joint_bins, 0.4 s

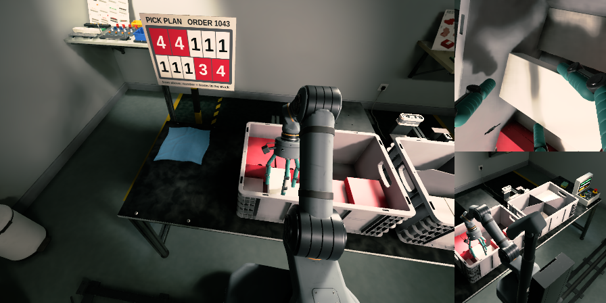R joints -10 6 51 89 -23 83 7, 484 47 159, -51 -2 -86, 41 88 -26, 105. Torso joints 740. Base. Head 10 49. Camera 18 183 871, 65 12 -75, 17 -98 0

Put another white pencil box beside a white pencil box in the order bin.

127 130 152 124 137 103 136 175 128 128 128 128 128 128
